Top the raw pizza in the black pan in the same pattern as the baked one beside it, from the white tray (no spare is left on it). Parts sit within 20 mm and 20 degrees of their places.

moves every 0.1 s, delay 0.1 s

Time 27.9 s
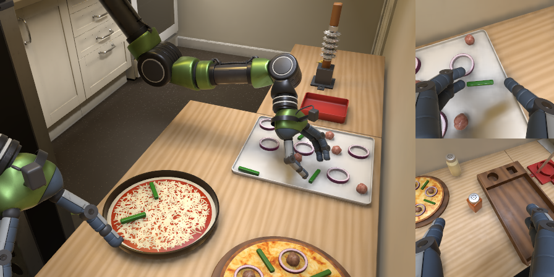C535 R455604327544574449432490427126t500425646i512574647m488574647e391626393 L567648436552576460430510429062t500541645i512461647m488461647e469609499

hold
hold
L499499501
L499500501
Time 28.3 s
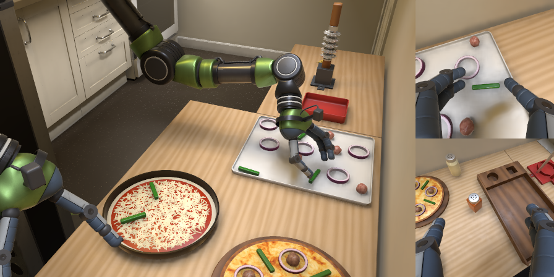C535 R455604327544574449432490427126t500425646i512574647m488574647e391626393 L568648436553575461431511429062t500541645i512461647m488461647e469609499

L499506501
L499513500
L499517500
L499516500
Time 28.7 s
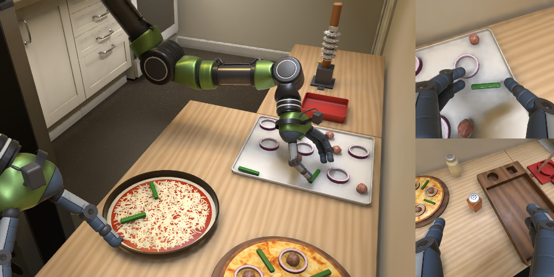C535 R455604327544574449432490427126t500425646i512574647m488574647e391626393 L568652436553575461431511428062t500541645i512461647m488461647e469609499

L499511501
L499507501
L499504501
hold
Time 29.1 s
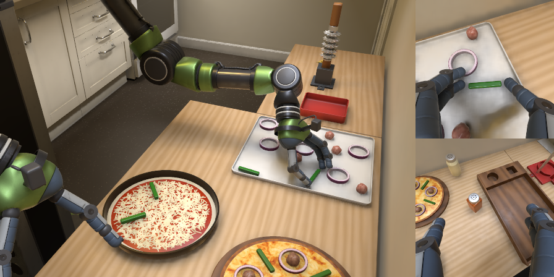C535 R455604327544574449432490427126t500425646i512574647m488574647e391626393 L568654436553575460431511429062t500540645i512461647m488461647e469610499

hold
Lt500496500i500504500m500504500
Lt500488500i500512500m500512500
Li500512500m500512500
Lt500492500i500506500m500507500
